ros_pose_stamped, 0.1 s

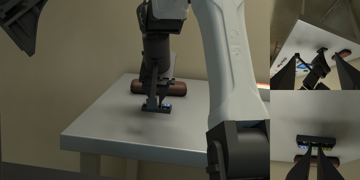R 543 -110 20, 63 1 -77, -2 100 -1, 11. L 346 129 165, 34 -51 -79, 80 59 -4, 75. Camera -463 -259 332, 94 19 -27, 21 -98 5
right_pose: {position: {x: 0.5429, y: -0.1102, z: 0.0201}, orientation: {x: -0.012, y: 0.942, z: 0.001, w: 0.336}}
right_gripper: {position: 0.0112}
left_pose: {position: {x: 0.3456, y: 0.1288, z: 0.1645}, orientation: {x: 0.421, y: 0.847, z: -0.164, w: 0.280}}
left_gripper: {position: 0.0750}

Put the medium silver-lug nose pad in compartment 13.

right_pose: {position: {x: 0.5430, y: -0.1102, z: 0.0201}, orientation: {x: -0.012, y: 0.942, z: 0.001, w: 0.335}}
left_pose: {position: {x: 0.3457, y: 0.1290, z: 0.1646}, orientation: {x: 0.420, y: 0.848, z: -0.163, w: 0.280}}
